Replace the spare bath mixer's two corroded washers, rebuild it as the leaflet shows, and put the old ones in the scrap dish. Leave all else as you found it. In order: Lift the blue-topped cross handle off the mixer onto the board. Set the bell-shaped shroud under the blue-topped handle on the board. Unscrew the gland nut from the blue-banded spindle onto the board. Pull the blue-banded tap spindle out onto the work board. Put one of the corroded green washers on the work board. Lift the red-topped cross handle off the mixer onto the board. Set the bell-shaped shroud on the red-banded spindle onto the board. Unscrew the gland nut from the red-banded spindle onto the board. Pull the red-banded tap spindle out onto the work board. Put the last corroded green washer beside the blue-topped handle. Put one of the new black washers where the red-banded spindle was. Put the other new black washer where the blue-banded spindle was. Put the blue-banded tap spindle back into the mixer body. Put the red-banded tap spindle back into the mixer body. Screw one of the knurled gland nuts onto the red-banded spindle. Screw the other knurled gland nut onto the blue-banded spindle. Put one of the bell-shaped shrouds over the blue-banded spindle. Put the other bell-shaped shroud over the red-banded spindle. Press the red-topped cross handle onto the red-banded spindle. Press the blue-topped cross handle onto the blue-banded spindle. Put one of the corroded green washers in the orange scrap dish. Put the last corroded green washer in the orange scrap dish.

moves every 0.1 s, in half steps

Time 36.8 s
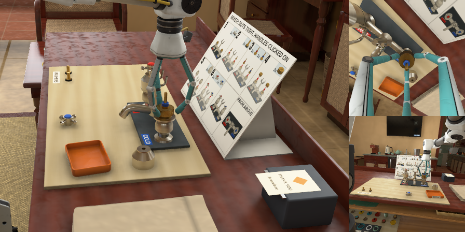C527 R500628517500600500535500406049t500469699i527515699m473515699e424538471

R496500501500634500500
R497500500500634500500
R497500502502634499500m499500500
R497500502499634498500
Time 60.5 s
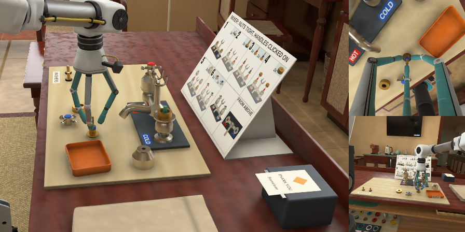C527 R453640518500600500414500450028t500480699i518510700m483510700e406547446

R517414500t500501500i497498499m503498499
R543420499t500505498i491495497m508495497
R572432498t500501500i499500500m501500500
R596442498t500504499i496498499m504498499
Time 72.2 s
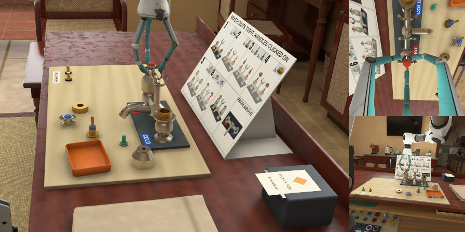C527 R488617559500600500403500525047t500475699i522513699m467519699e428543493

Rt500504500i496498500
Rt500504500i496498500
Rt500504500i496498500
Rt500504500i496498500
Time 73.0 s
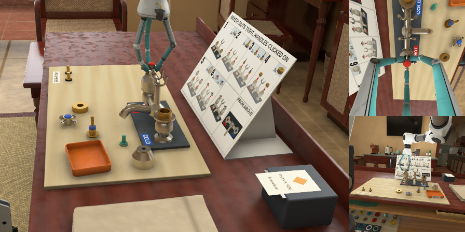C527 R488617559500600500403500525032t500486699i513507700m467519699e428543493

Rt500504500i501500500
Rt500504499i494496498m506497499
Rt500512495i482490492m519490496
Rt500519492i473484487m528484492
Rt500522491i470483485m531482491
Rm530483491
hold
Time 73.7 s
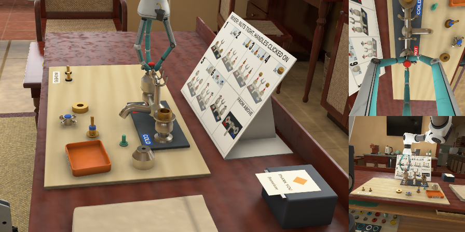C527 R488618559500600500403500525027t500489698i511504699m469518699e428543493

Ri470488486
Rm530482491
Ri469488486
hold
R497492502
R497484502t500520492i469489486
R497476502t500524490i465487483m534479488
R495468503t500527488i461485480m538477486
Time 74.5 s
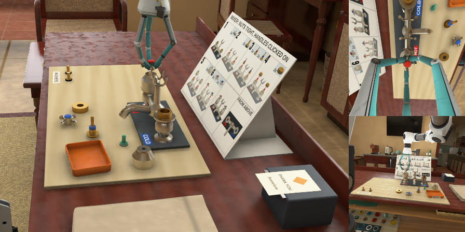C527 R488615559500600500403500525027t500490697i511506699m467516699e428542492

R496480501t500519493i469488486m532483490
Rt500518493m534485490
Ri471485486m536487490
Rm536487489
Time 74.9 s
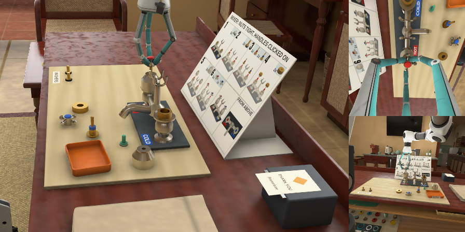C527 R488613559500600500403500525027t500490697i510507699m467517699e428541492

Rt500517494
R497498502t500514495i473488488m531488491
R497492502t500510497i478491491m525490494
R492486503500502500500t500508498i481494493m521492495
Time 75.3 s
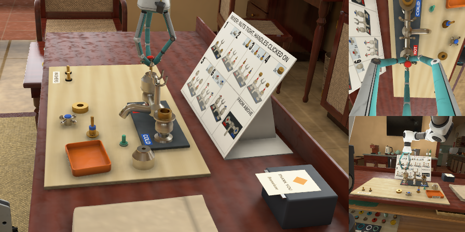C527 R488613560500600500403500525027t500490698i511506699m468519699e429541492

R477480509500512500500t500506499i483495494m518493496
R453480521500524500500t500505499i485497495m516494497
R424492534500532500500t500505499m515494497
R402512545500536500500t500505498i484497494m516493496
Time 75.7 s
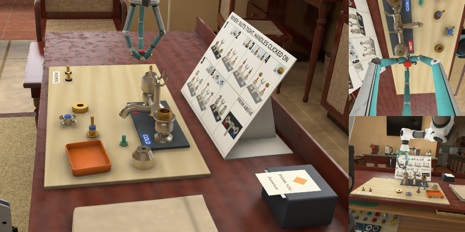C527 R479610564501600500408500538028t500489699i511506699m468519699e428542490

R391532547498536501500t500506498i483496494m517492496
R391548547498536501500
R396562547501534502500t500505498i484497494m516493496
R404572544501534502500
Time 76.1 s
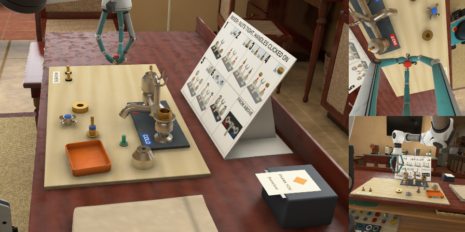C527 R460619572501600500418500558028t500489698i511507699m468519699e425550490

R414586538501536502500t500504499i484497495
R427594535500536500500
R444602528500536500500
R459598519500534500500i484498495m515494497
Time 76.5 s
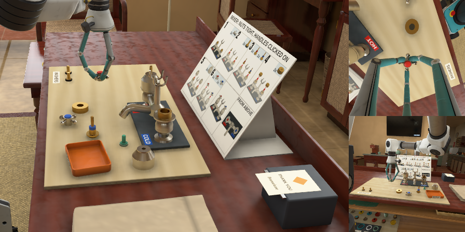C527 R449633577500600500431500573028t500489698i511507699m468519699e420560493

R475584510501534502500
R486566505500532500500t500504499
R494546502500524500500
R497530502t500503499i488498496m512495498
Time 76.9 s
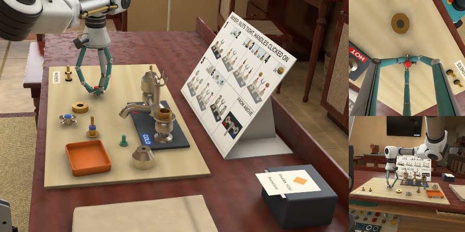C527 R446647578500600500448500585029t500489699i511507699m468519699e417566495

R498516501t500501500i496499499m504498500
Rt500499500i501500500m499500500
Ri501501500m499501500
Rt500498500i501501500m499501500
Rt500497500i502502500m498501500
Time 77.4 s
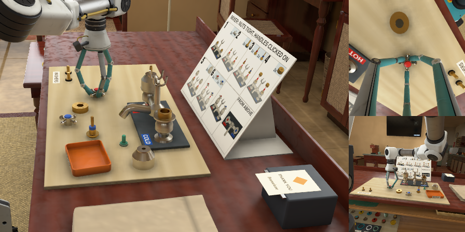C527 R446648578500600500448500585032t500487699i513507699m466520699e416567495

Rt500492500i506504500m495503500
Rt500482500i515509500m491505500
Rt500478501i518510500m487507500
Rt500480501i517510500m487508500
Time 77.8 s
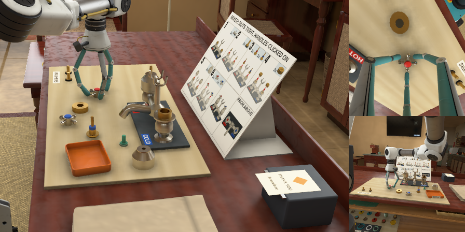C527 R446648578500600500448500585061t500470699i527515700m457525700e416567495

Rt500488500m492505500
Rm498501500
Rm502499500
Rm503498500
Rm504498500
Rm504498500
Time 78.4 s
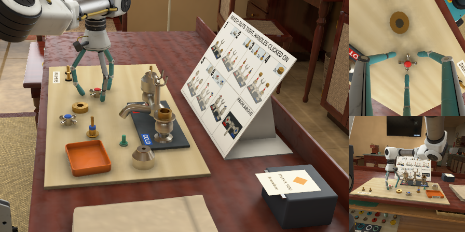C527 R446648578500600500448500585080t500458699i536521700m453527700e416567495

Rm504498500
Rm504497500
R497496500m504497500
R497476500m504497500
R500448500t500503500i498498500m502499500
